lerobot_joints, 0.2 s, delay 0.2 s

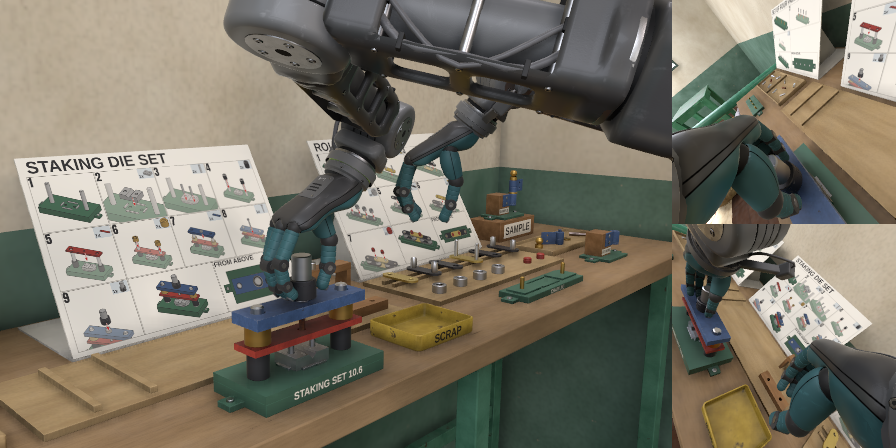R joints 78 23 -72 99 -120 73 -146, 549 42 185, 0 0 -100, 78 62 -1, 28, tips 15 25 124, 21 68 125, 4 68 126, -12 69 122. L joints 111 43 -121 105 80 -101 145, 516 294 126, 0 0 -100, -5 -100 0, 44, tips 15 -17 124, 21 -76 125, 3 -76 125, -12 -77 122. Torso joints 330. Base. Camera -165 759 354, 78 -60 -18, -61 -80 0
{"right_j1.pos": 78.1, "right_j2.pos": 23.4, "right_j3.pos": -72.4, "right_j4.pos": 98.6, "right_j5.pos": -119.6, "right_j6.pos": 73.5, "right_j7.pos": -145.6, "right_grip.pos": 29, "right_thumb_x.pos": 14.8, "right_thumb_y.pos": 25.5, "right_thumb_z.pos": 124.5, "right_index_x.pos": 21.0, "right_index_y.pos": 68.2, "right_index_z.pos": 125.4, "right_middle_x.pos": 4.1, "right_middle_y.pos": 68.4, "right_middle_z.pos": 125.6, "right_ring_x.pos": -12.4, "right_ring_y.pos": 68.7, "right_ring_z.pos": 121.7, "left_j1.pos": 111.0, "left_j2.pos": 43.2, "left_j3.pos": -120.7, "left_j4.pos": 105.2, "left_j5.pos": 79.5, "left_j6.pos": -101.2, "left_j7.pos": 144.7, "left_grip.pos": 46, "left_thumb_x.pos": 15.2, "left_thumb_y.pos": -17.4, "left_thumb_z.pos": 124.1, "left_index_x.pos": 21.1, "left_index_y.pos": -76.5, "left_index_z.pos": 125.5, "left_middle_x.pos": 3.5, "left_middle_y.pos": -76.4, "left_middle_z.pos": 124.7, "left_ring_x.pos": -12.5, "left_ring_y.pos": -77.3, "left_ring_z.pos": 121.8, "t1.pos": 330.5, "forward.pos": 0.0, "left.pos": 0.0, "turn_left.pos": 0.0}

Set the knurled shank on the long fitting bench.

{"right_j1.pos": 78.1, "right_j2.pos": 23.4, "right_j3.pos": -72.4, "right_j4.pos": 98.6, "right_j5.pos": -119.6, "right_j6.pos": 73.5, "right_j7.pos": -145.6, "right_grip.pos": 29, "right_thumb_x.pos": 14.6, "right_thumb_y.pos": 25.2, "right_thumb_z.pos": 124.5, "right_index_x.pos": 20.9, "right_index_y.pos": 68.4, "right_index_z.pos": 125.4, "right_middle_x.pos": 4.1, "right_middle_y.pos": 68.6, "right_middle_z.pos": 125.7, "right_ring_x.pos": -12.5, "right_ring_y.pos": 68.6, "right_ring_z.pos": 121.8, "left_j1.pos": 116.6, "left_j2.pos": 61.3, "left_j3.pos": -125.2, "left_j4.pos": 122.9, "left_j5.pos": 56.3, "left_j6.pos": -75.5, "left_j7.pos": 97.9, "left_grip.pos": 46, "left_thumb_x.pos": 15.3, "left_thumb_y.pos": -17.0, "left_thumb_z.pos": 124.1, "left_index_x.pos": 21.0, "left_index_y.pos": -76.7, "left_index_z.pos": 125.5, "left_middle_x.pos": 3.5, "left_middle_y.pos": -76.6, "left_middle_z.pos": 124.7, "left_ring_x.pos": -12.5, "left_ring_y.pos": -77.6, "left_ring_z.pos": 121.8, "t1.pos": 330.4, "forward.pos": 0.0, "left.pos": 0.0, "turn_left.pos": 0.0}
